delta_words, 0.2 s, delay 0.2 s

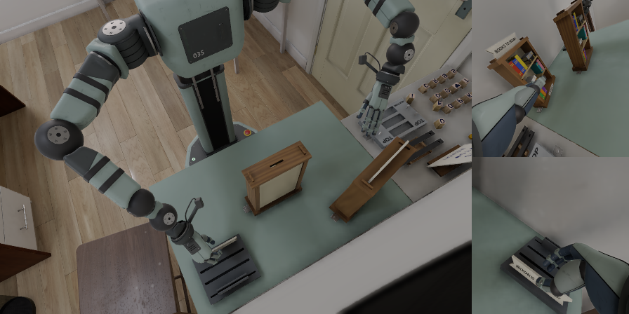R -136 819 123, 30 94 16, 47 0 -88, 20, tips 12 23 104, 20 55 105, 6 56 105, -8 34 56. L 344 748 528, -30 95 3, 13 1 99, 25, tips 46 -87 63, 23 -121 81, 4 -129 86, -15 -122 82. Base. Camera 891, -8 89 46, 100 9 0

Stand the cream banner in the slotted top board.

R left 1 down 1 near 1 open 1t500500500i500500500m500500500r500501499 L left 1 near 2 tipaway 0 close 1t501500500i500500500m500500500r500500500 B500500500
